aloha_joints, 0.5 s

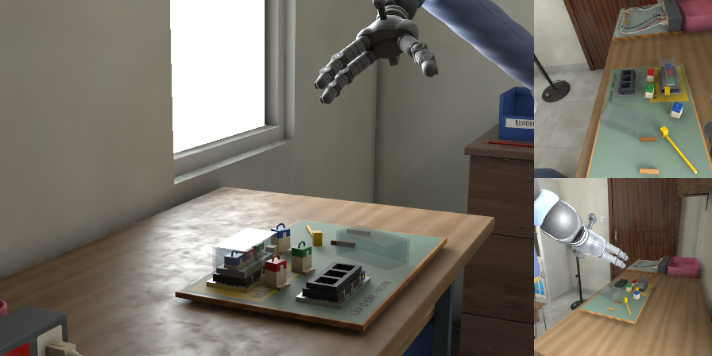R joints 71 28 -49 102 -71 28 165, 690 129 276, -29 85 -44, 95 22 -22, 152, tips 0 -92 177, 15 90 178, -15 90 178. Torso joints 544. Camera 43 1358 406, 56 -80 -21, -82 -58 0
[1.239, 0.490, -0.862, 1.785, -1.240, 0.481, 2.883, 1.00, 0.000, -0.092, 0.177, 0.015, 0.090, 0.178, -0.015, 0.090, 0.178, 0.544]

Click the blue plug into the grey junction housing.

[1.239, 0.491, -0.862, 1.786, -1.240, 0.481, 2.884, 1.00, 0.000, -0.092, 0.177, 0.015, 0.090, 0.178, -0.015, 0.090, 0.178, 0.544]
